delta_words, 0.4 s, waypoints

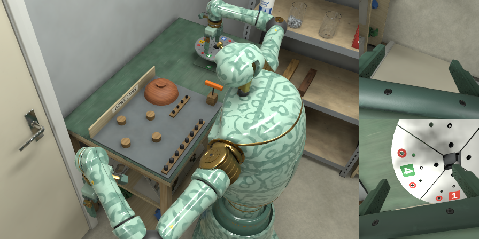R 185 1033 1466, -1 100 0, 52 0 86, 107. L -230 1010 575, 1 100 0, -38 0 -92, 110. Base. Camera 1178, 2 74 68, 100 -2 0

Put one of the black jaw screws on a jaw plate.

R right 0 tipaway 0 L right 0 B478468499
